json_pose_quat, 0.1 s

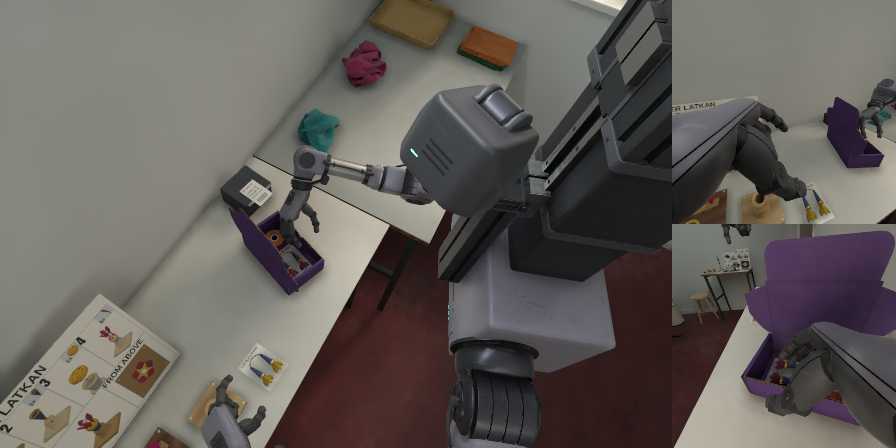R 395 -251 102, -47 40 -79, 65 76 0, 56, tips 15 14 125, 24 84 126, 5 85 125, -14 85 121, -35 82 110. L 440 232 290, -8 -64 -76, -87 41 -25, 51, tips 15 -1 125, 25 -91 126, 5 -43 74, -11 -40 66, -27 -37 59. Base. Camera 302 340 1243, 1 -49 -87, -99 -15 7
{"right": {"position": [0.395, -0.251, 0.102], "rotation": [0.306, -0.326, -0.888, -0.111], "gripper": 0.056, "thumb": [0.015, 0.014, 0.125], "index": [0.024, 0.084, 0.126], "middle": [0.005, 0.085, 0.125], "ring": [-0.014, 0.085, 0.121], "little": [-0.035, 0.082, 0.110]}, "left": {"position": [0.440, 0.232, 0.290], "rotation": [0.209, 0.467, -0.814, 0.276], "gripper": 0.051, "thumb": [0.015, -0.001, 0.125], "index": [0.025, -0.091, 0.126], "middle": [0.005, -0.043, 0.074], "ring": [-0.011, -0.040, 0.066], "little": [-0.027, -0.037, 0.059]}, "base": [0.000, 0.000, 0.000]}

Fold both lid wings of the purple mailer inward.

{"right": {"position": [0.394, -0.250, 0.098], "gripper": 0.046, "thumb": [0.015, 0.016, 0.125], "index": [0.023, 0.077, 0.126], "middle": [0.005, 0.077, 0.125], "ring": [-0.013, 0.077, 0.121], "little": [-0.034, 0.076, 0.110]}, "left": {"thumb": [0.015, -0.001, 0.124], "index": [0.024, -0.092, 0.126], "ring": [-0.012, -0.040, 0.065]}}
